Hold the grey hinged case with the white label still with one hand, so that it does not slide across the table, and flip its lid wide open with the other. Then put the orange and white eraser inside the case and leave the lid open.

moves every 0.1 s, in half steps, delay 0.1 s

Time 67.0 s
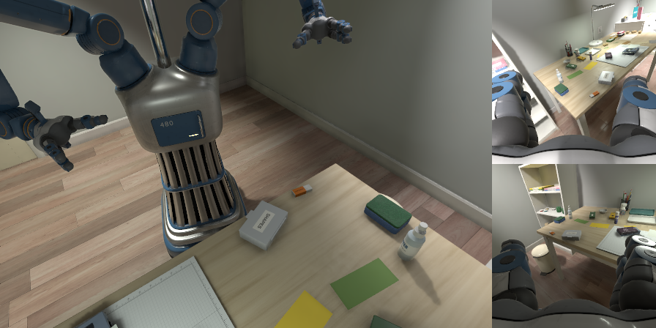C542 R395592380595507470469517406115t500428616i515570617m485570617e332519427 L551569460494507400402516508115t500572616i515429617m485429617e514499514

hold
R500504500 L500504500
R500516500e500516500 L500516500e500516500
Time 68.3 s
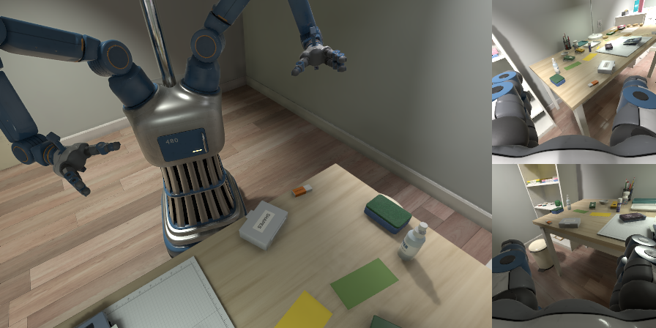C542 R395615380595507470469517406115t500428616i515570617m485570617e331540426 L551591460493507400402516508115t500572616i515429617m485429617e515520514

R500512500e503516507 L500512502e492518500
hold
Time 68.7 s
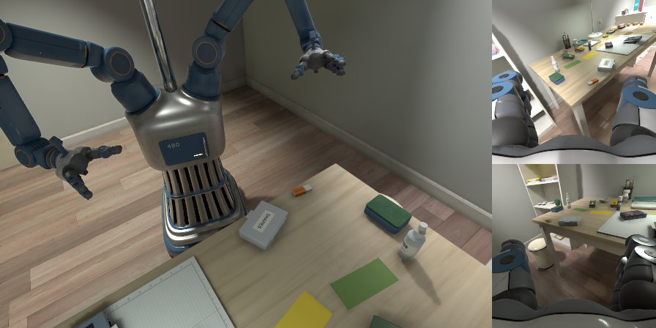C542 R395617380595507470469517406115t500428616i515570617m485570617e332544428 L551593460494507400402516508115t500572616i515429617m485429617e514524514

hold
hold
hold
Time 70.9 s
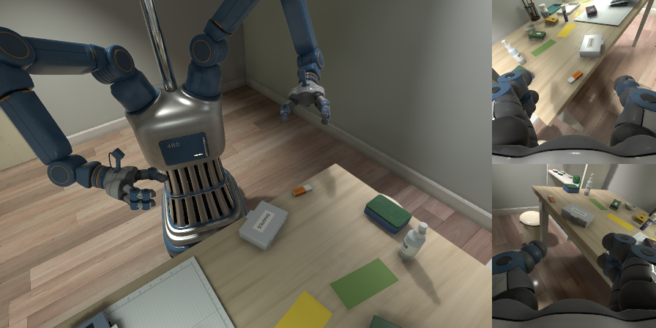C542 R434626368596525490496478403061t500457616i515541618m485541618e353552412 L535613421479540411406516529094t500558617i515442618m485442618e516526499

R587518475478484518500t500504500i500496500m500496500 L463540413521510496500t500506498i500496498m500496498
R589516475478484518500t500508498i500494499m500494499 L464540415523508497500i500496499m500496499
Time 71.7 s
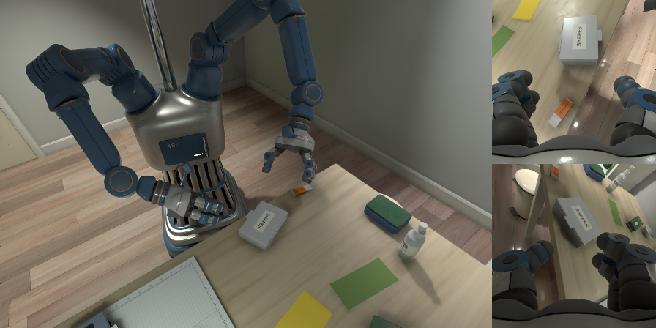C542 R473634357588548502529450419050t500464616i515536618m485536618e387561405 L520631382470566431412509547096t500560616i515441618m485441618e515539469

R552510484485490511500 L480542459517506497500
R537508489491494506500 L486530477513506497500
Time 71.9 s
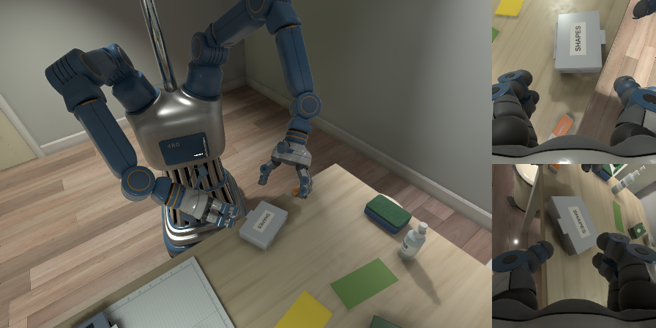C542 R481636355585553503537446425050t500463616i515536618m485536618e396565406 L516637375469572437414507550096t500560616i515441618m485441618e512543460

R519502496495498503500 L493516493
hold
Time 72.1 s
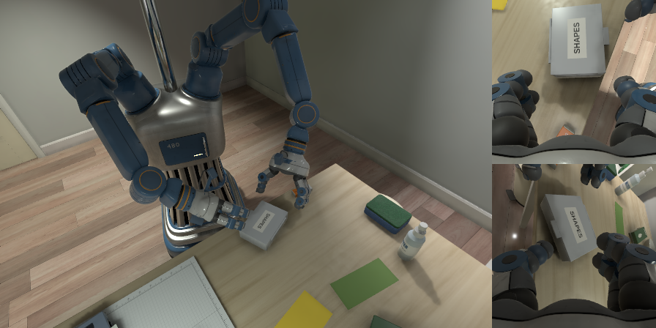C542 R485637354583555503540444428050t500463616i515536618m485536618e401568406 L515641372468575442415505553096t500560616i515441618m485441618e509546455

hold
hold
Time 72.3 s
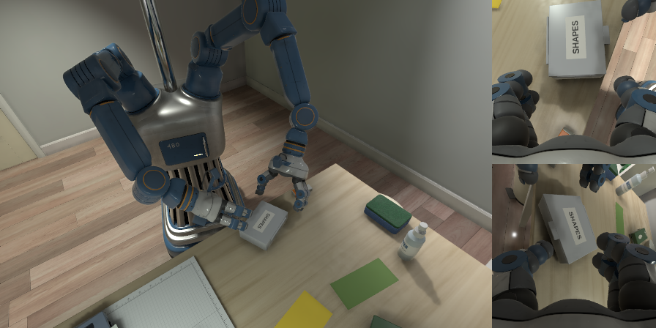C542 R486637354583556503541444428050t500463616i515536618m485536618e401568407 L515641372468576443415505553096t500560616i515441618m485441618e509547454

R504506503 L492506488
R509514506 L482514476
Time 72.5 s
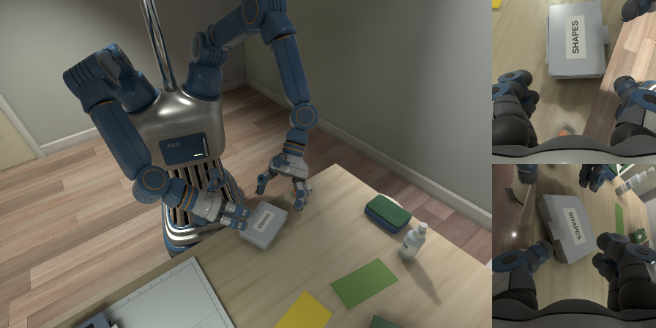C542 R486637354583556503541444428050t500463616i515536618m485536618e401568407 L515641372469576443415505553096t500560616i515441618m485441618e509547454

R511522506 L477518471
R513524507 L479518471
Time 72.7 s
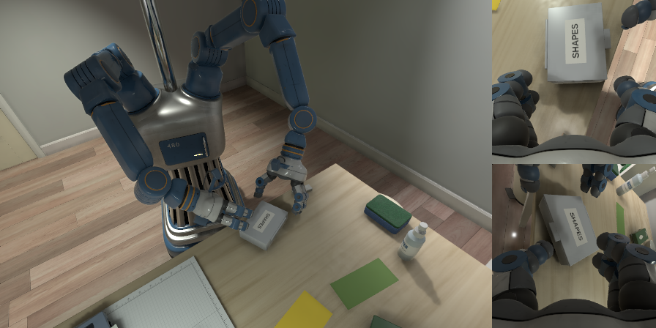C542 R487638354583556503541444428050t500463616i515536618m485536618e402569407 L513643370468576443415505553097t500560616i515441618m485441618e508548452

R511520506 L479518473
R509514506 L482516476
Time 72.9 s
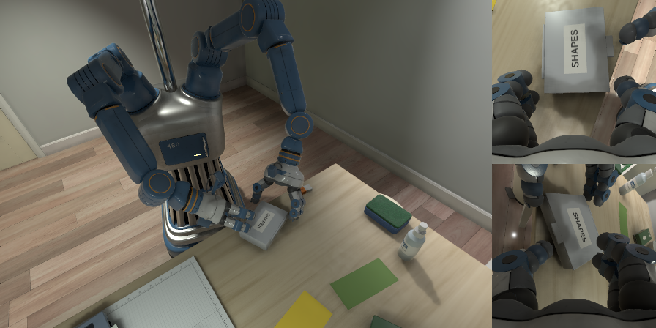C542 R488641355583556503541444428050t500463616i515536618m485536618e403571406 L511645366469576443415505553097t500560616i515441618m485441618e507551450

R505508503 L491510486
R502502502
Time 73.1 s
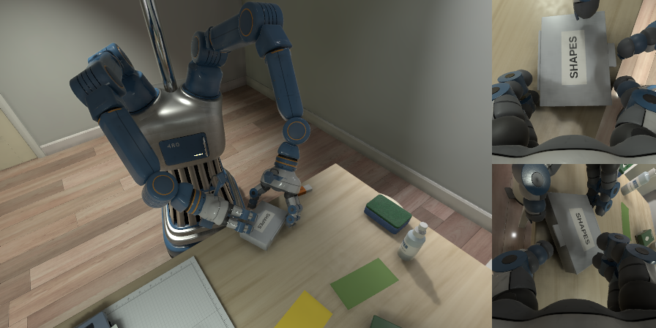C542 R489643355583556503541444428050t500463616i515536618m485536618e404572406 L508647364468576443415505553097t500560616i515441618m485441618e506553448

hold
hold
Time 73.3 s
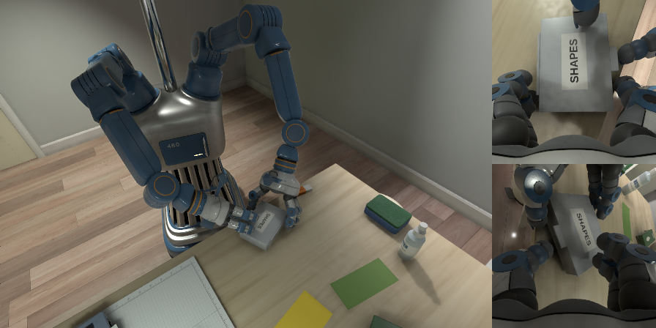C542 R490643356583556503541444428050t500463616i515536618m485536618e404573406 L508647363469576442415505553097t500560616i515441618m485441618e506553447

R506502499498500500500 Lt500497500i500502500m499502500
R513506498 Lt500491500i500508500m499508500
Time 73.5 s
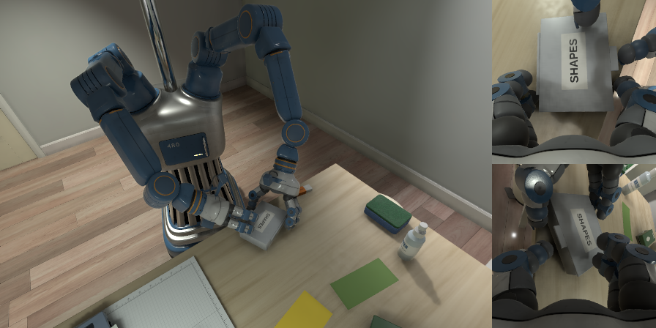C542 R489643356583556503541444428050t500463616i515536618m485536618e404573406 L508647363469575442415505553097t500560616i515441618m485441618e506553447

R516506499 Lt500487500i500511500m499512500
R515504499 Lt500489499i500511499m499512500
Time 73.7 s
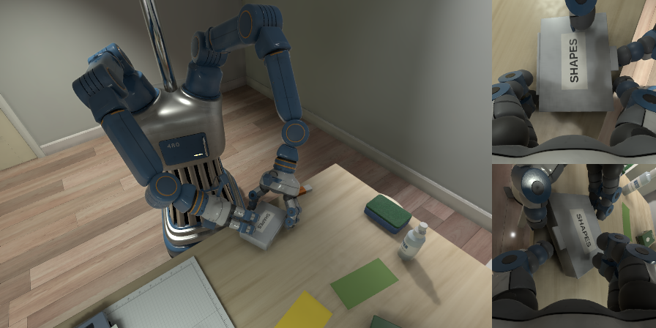C542 R491644355583556502540443429050t500463616i515536618m485536618e405574407 L508647363469575442415505553092t500558616i515443618m485442617e506553447

R511500498502500500500 L500500502t500495500i500504500m499507500
R509500498504502501500 Lt500501500i500499500m499505500
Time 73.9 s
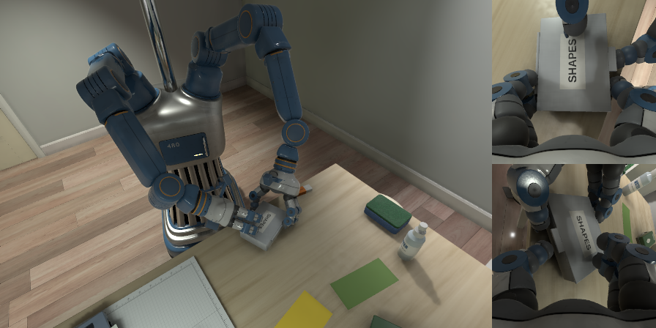C542 R493644355583556503541443429050t500463616i515536618m485536618e406575407 L508647363469575442415506553079t500550616i515449617m486448617e506553447

R507500497 Lt500490500i500508500m499507500
R504500499504504499500 Lt500479497i500516499m499515499
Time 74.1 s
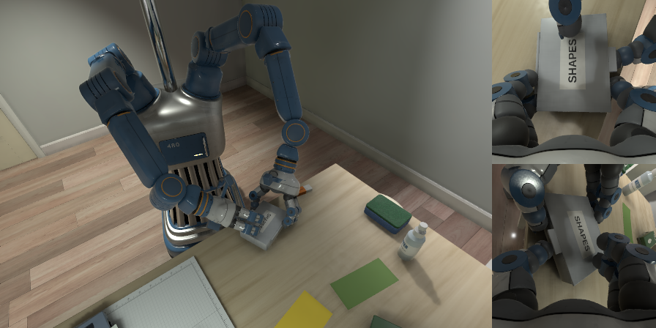C542 R493644355583556503540444427050t500463616i515536618m485536618e407576407 L508647363469575442415506553079t500551616i515449617m486449617e506553448

R503498496508506500500 Lt500471494i500523497m499522498
R503498495512508500500 L498502502500500500500t500474494
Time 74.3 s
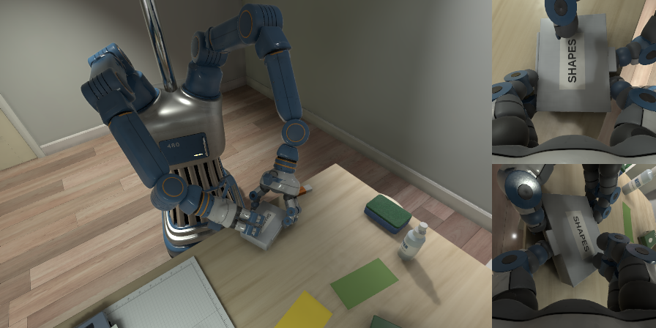C542 R494644355583556503539445426050t500463616i515536618m485536618e408577407 L508647363469575442415506553077t500549616i515450617m486449617e506553448

R503496495512508500500 L498502502498500498500i499523497m499522497
R503494496512510500500 L498502502498500498500t500476495
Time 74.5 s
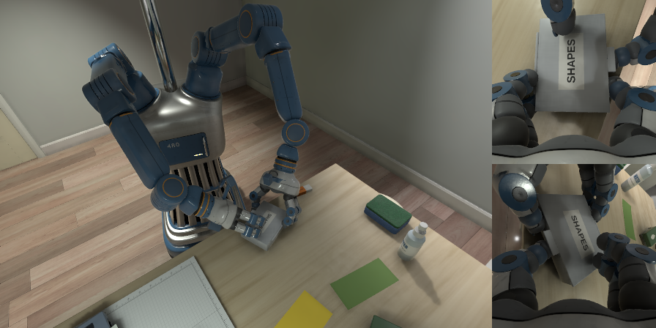C542 R494644354583556503537449423051t500463616i515536618m485536618e408578408 L508647363469575442415506553075t500547616i516449617m486449617e506553448

R503492496512510500500 L498502502498500498500t500477495m499521498
R503490495512508500500 L495504503497500495500t500478495i499522497
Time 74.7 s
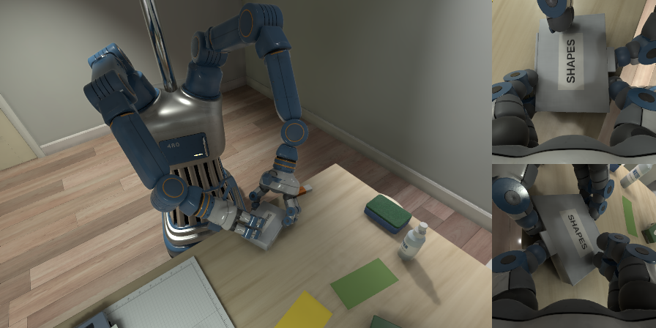C542 R494644354583556503535452419053t500461616i515536618m486536618e409578408 L508647363470575441415507553075t500547616i516449617m485449617e506553448

R505488495513508498500t500503500m498499500
R505484495513508498500t500502499i500499499m498498499 L495504503499502496500m501520498
